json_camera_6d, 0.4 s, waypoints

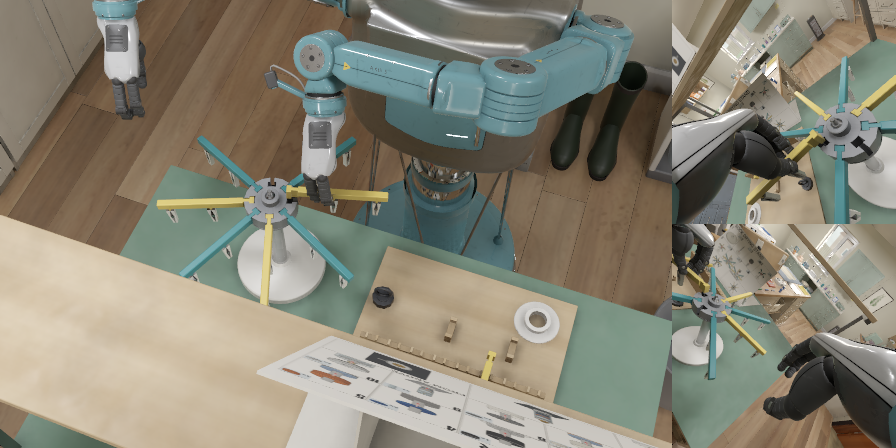R -319 -206 1367, 2 51 86, -4 86 -51, 44, tips 15 17 124, 22 76 125, 4 76 125. L -24 -56 1356, 8 55 83, 4 -84 55, 7, tips 14 -37 126, 22 -59 127, 3 -59 129. Base. Camera 1400, -2 -51 -86
{"right": {"position": [-0.319, -0.206, 1.367], "rotation": [0.999, 0.025, -0.041, -0.043, 0.861, -0.507], "gripper": 0.044, "thumb": [0.015, 0.017, 0.124], "index": [0.022, 0.076, 0.125], "middle": [0.004, 0.076, 0.125]}, "left": {"position": [-0.024, -0.056, 1.356], "rotation": [-0.996, 0.008, 0.092, 0.044, -0.836, 0.548], "gripper": 0.007, "thumb": [0.014, -0.037, 0.126], "index": [0.022, -0.059, 0.127], "middle": [0.003, -0.059, 0.129]}, "base": [0.000, 0.000, 0.000]}

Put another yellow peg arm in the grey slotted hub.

{"right": {"position": [-0.318, -0.207, 1.368], "rotation": [0.999, 0.025, -0.041, -0.042, 0.861, -0.507], "gripper": 0.044, "thumb": [0.015, 0.017, 0.124], "index": [0.022, 0.075, 0.125], "middle": [0.004, 0.076, 0.125]}, "left": {"position": [-0.024, -0.052, 1.363], "rotation": [-0.990, 0.065, 0.123, 0.015, -0.829, 0.560], "gripper": 0.000, "thumb": [0.013, -0.051, 0.121], "index": [0.021, -0.052, 0.125], "middle": [0.004, -0.053, 0.126]}, "base": [0.000, 0.000, 0.000]}
